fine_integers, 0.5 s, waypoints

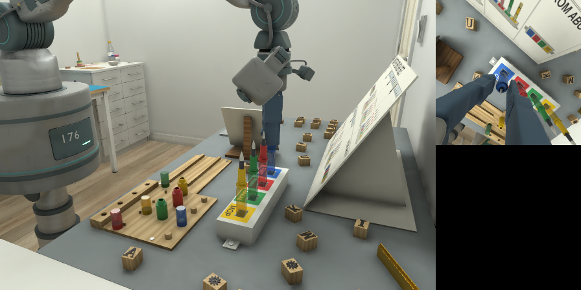R 746 2 121, 0 0 -100, 39 -92 0, 26. Base. Camera 915 -613 336, -40 85 -34, 91 42 -2
74586,199,12088,30766,6222,45,2577,0,0,0

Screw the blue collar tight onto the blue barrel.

75474,1211,12064,23051,21186,248,2577,20,-20,2
